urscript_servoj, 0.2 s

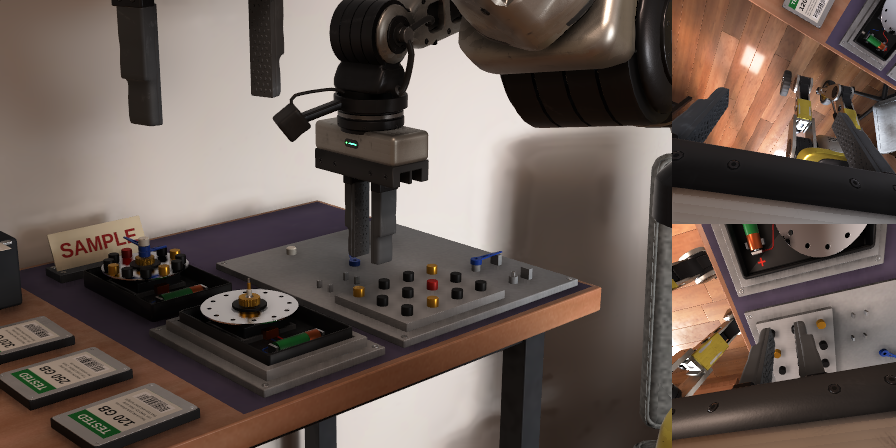R joints 92 23 -100 109 -91 81 10, 373 -40 937, 0 0 -100, 97 -25 0, 22. L joints -8 122 32 126 -52 88 -134, 299 271 1142, 0 0 -100, 0 -100 0, 110. Torso joints 431. Base. Camera -190 824 1266, 55 -79 -28, -82 -57 -1
servoj([1.6062, 0.4085, -1.7398, 1.9039, -1.5899, 1.4112, 0.1726]) # right
rq_move(204) # right
servoj([-0.1352, 2.1218, 0.5669, 2.1946, -0.9006, 1.5422, -2.3305]) # left
rq_move(0) # left
set_torso([0.431])
set_base([0.000, 0.000, 0.0000])

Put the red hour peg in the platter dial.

servoj([1.6030, 0.5756, -1.7627, 2.0161, -1.6176, 1.4043, 0.1201]) # right
servoj([-0.1353, 2.1231, 0.5675, 2.1941, -0.9000, 1.5427, -2.3303]) # left
